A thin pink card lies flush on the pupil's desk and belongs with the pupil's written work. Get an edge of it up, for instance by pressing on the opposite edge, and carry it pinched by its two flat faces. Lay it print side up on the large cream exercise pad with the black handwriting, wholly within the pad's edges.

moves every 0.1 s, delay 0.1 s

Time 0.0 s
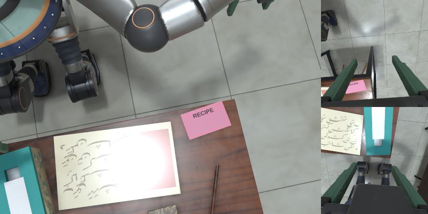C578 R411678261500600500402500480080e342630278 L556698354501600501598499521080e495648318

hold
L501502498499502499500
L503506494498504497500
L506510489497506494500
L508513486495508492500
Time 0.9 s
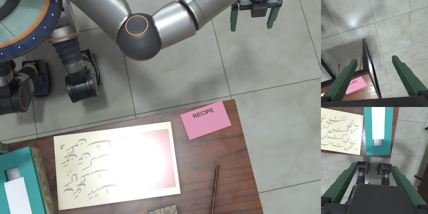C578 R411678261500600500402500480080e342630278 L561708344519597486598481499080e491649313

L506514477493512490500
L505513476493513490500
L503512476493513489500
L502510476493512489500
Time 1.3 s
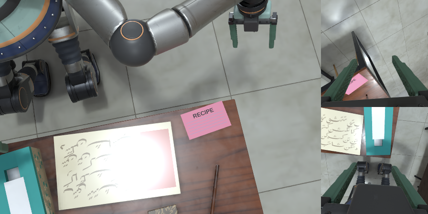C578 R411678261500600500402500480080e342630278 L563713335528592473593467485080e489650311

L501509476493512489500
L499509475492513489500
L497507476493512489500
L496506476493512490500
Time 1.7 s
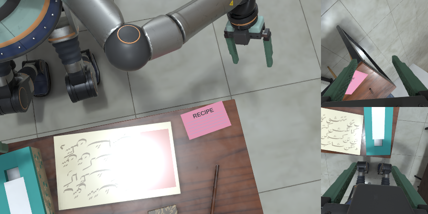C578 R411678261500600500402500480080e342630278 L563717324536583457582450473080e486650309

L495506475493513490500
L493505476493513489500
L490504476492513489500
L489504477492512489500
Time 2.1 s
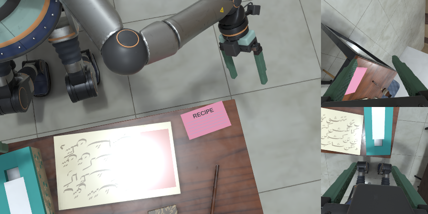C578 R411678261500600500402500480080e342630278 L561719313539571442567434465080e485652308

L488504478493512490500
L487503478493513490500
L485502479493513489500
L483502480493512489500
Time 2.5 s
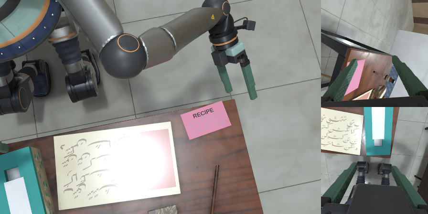C578 R411678261500600500402500480080e342630278 L555721303537558427548421461080e484655307

L481503481493512490500
L479503481492513490500e501503500
L478502483492513490500e507497505
L477502484493512490500e508496506
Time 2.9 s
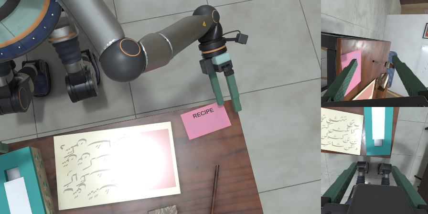C578 R411678261500600500402500480080e342629278 L547722295530544415527411463080e483658306

L480502487494510491500e507496505
L483502489495509492500e508497506
L486501492496507494500e506497505
L491501495498505497500e503497503
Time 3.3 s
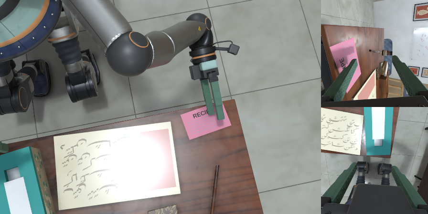C578 R411678261500600500402500480080e342629278 L539723290522533408510406469080e486656308

L495500497499503498500e502498502
L498500499e501499501
hold
hold
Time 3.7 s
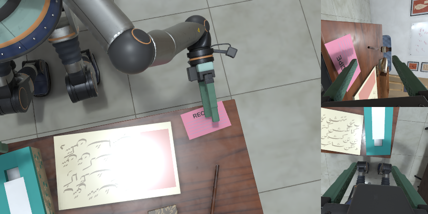C578 R411678261500600500402500480080e342630279 L536723288520531407506405470080e487655309

L500501500
L499507498
L498514496500500501500
L499514497
L499509499
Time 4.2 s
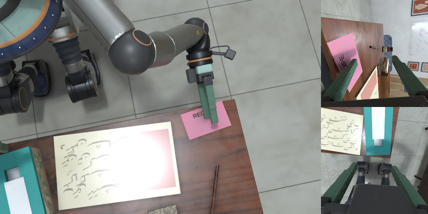C578 R411678261500600500402500480080e342630279 L536726287520531407507405470080e488657309

L499505504
L498504508
L497504514e508498507
L497504518e513494511
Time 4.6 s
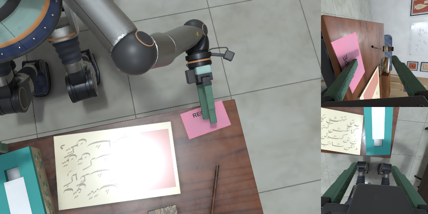C578 R411678261500600500402500480080e342630279 L536728288520530407506405471078e488659310

L497504517e511495510
L497503513e509495509
L498498508e505492506
L499493506e504488506
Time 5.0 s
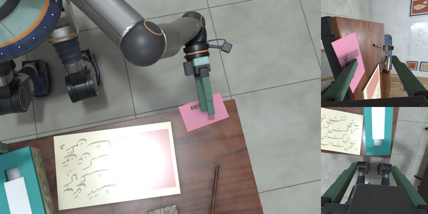C578 R410679261500600500402500480080e342630278 L534728294520530407507405471078e493656314

L498491512e507488509
L496493520e512489515
L495498525e515493518
L495504524e517498521
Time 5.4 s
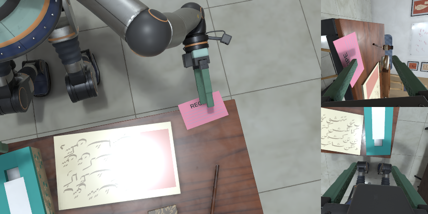C578 R411678261500600500402500480080e342630278 L533725301520531407507405470080e498651320

L497515516e519502524
L499523506e516509520
L501522496e509512511
L501515490
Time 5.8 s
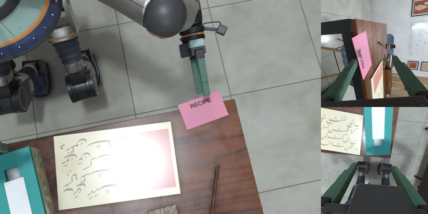C578 R411678261500600500402500480080e342630278 L532732306520531407507405470080e504654328

L502507489500500500500
L502502490
L502501492
L501500493
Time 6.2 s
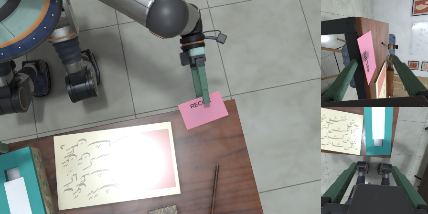C578 R411678261500600500402500480080e342630279 L533735302520531407507405470080e504654327

hold
L500500498
hold
L500500500
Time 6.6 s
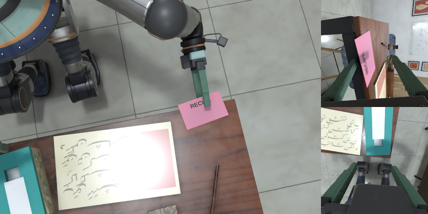C578 R411678261500600500402500480080e342630279 L533735300520531407507405470080e503654327

L500500501500500500460
L500500501500500500460
L500500500500500500460
L500500500500500500460
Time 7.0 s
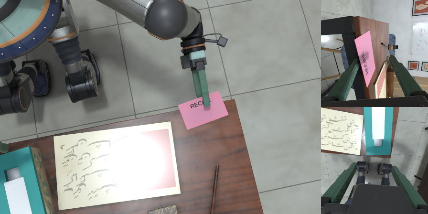C578 R411678261500600500402500480080e342630279 L533735301520531407507405470066e503654327

L500500500500500500460
L500500500500500500460
L500500500500500500460
L500500500500500500466
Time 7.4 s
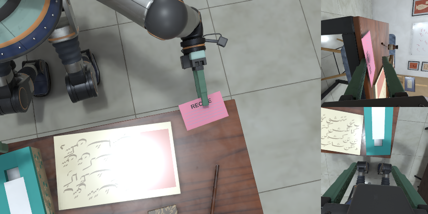C578 R411678261500600500402500480080e342630279 L533735301520531407507405470030e503654327

hold
hold
hold
hold
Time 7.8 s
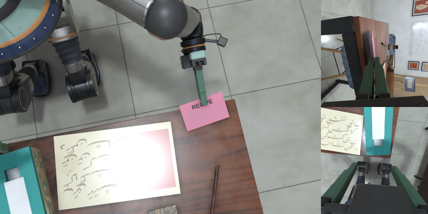C578 R411678261500600500402500480080e342630279 L533735301520531407507405470002e503654327

L500499499
L499493496
L497487491
L489485485503502500500
L480486479505505500500
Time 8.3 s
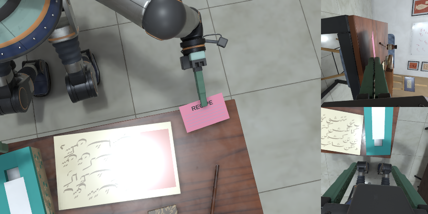C578 R411678261500600500402500480080e342630279 L532732299520531407507405470001e502651326

L470489471508509500500
L462494468510511500500
L459496467511512500500
L458496467512512500500
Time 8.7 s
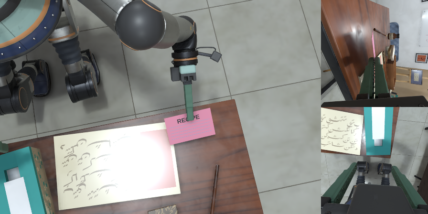C578 R411678261500600500402500480080e342630279 L520727287509541409503409459001e490641315

L458496467512512500500
L459496469511512499500e450485480
L461496470511512500500e441497477
L464497473510510500500e438508478
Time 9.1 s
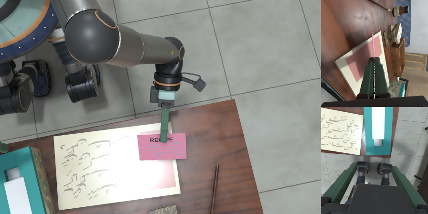C578 R411678261500600500402500480080e342630278 L502725273494557418493418444001e469633306

L471503478507507500500e451514484
L479507483504505500500e471512491
L487509489e488506496
L493507494e496504498
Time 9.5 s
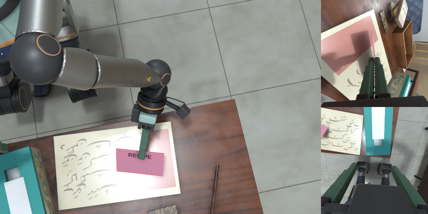C578 R411678261500600500402500480080e342630278 L489727262484566426486425436001e448637298

hold
hold
L500500500
hold
L500500500500500500540
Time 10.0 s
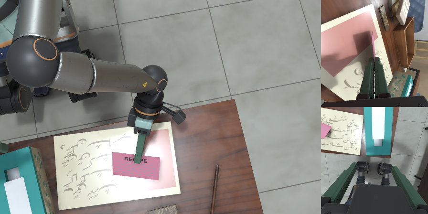C578 R411678261500600500402500480080e342630278 L488728261484566426486425436001e448638298

L500500500500500500540
L500500500500500500540
L500500500500500500540
L500500500500500500540
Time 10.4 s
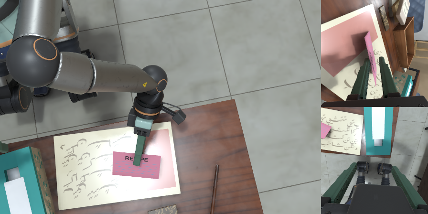C578 R411678261500600500402500480080e342630278 L488728261484566426486425436024e448638298

L500500500500500500540
L500500500500500500540
L500500500500500500533
hold
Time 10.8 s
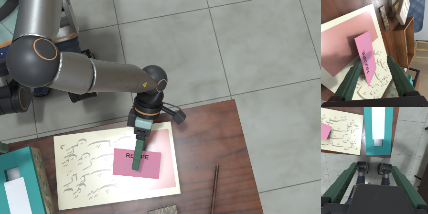C578 R411678261500600500402500480080e342630278 L488728261484566426486425436060e448638298

hold
hold
hold
L500500501
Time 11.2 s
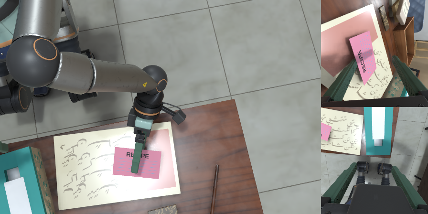C578 R411678261500600500402500480080e342630278 L488728261484566426486425436080e448638298

L501501503
L502502505
L502503507503500500500
L502502509505500499500
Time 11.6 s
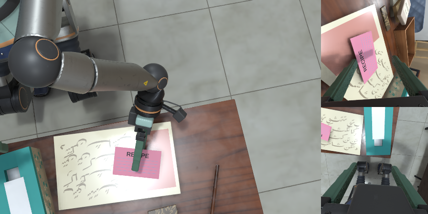C578 R411678261500600500402500480080e342630278 L488729263484567427486426435080e448638298

L503500514504500499500
L504497517
L504490517
L503483517
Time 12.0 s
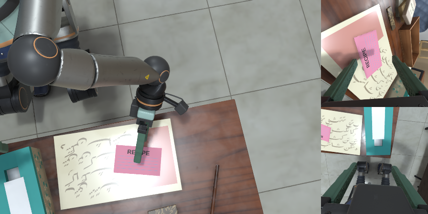C578 R411678261500600500402500480080e342630278 L490728269485569430486428432080e448638298

L504474517
L504469518
L503469517
L503473515
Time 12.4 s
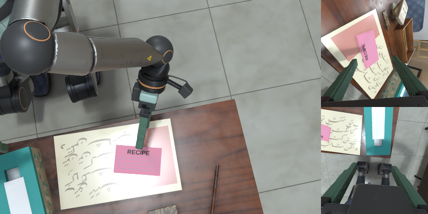C578 R411678261500600500402500480080e342630278 L491716277485569430486428432080e448631301

L503481510
L502489506e500490505
L500495503
hold
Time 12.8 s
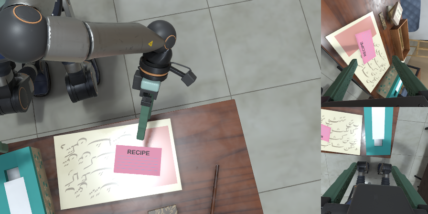C578 R411678261500600500402500480080e342630278 L492709281485569430486428432080e447625304

hold
hold
hold
hold
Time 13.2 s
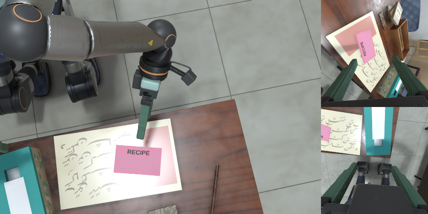C578 R411678261500600500402500480080e342630278 L492709281485569430486428432080e447624304

hold
hold
hold
hold
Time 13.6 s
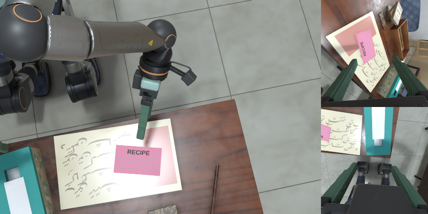C578 R411678261500600500402500480080e342630278 L492709281485569430486428432080e447624304

done
